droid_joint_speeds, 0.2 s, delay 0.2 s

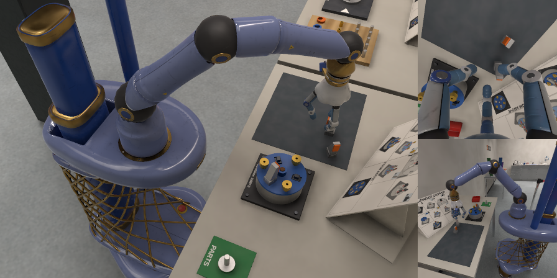R joints -2 37 37 82 -24 68 40, 531 229 980, 1 0 -100, 100 4 1, 43, tips 0 -30 147, 26 15 146, -26 14 146. Torso joints 509. Base. Camera 550 -569 1817, -27 56 -78, 91 42 -2

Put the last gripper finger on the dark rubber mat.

[0.66, -0.52, 0.05, 0.60, 0.29, -0.18, -0.57, 0.69, 0.000, 0.000, 0.000, 0.000, 0.000, 0.000, 0.000, 0.000, 0.000, 0.000, 0.000, 0.000, 0.00]
